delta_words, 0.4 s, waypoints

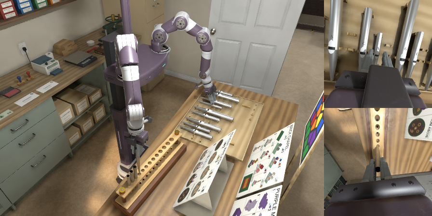R -116 842 715, -3 100 -7, 90 -1 -44, 17. L 374 1076 1397, 36 91 -21, -49 0 -87, 28. Base. Camera 1147, 0 63 77, 100 0 0

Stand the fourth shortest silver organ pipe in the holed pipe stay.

R down 66 tipaway 0 close 9 L left 19 down 31 away 12 tipaway 0 B500500500
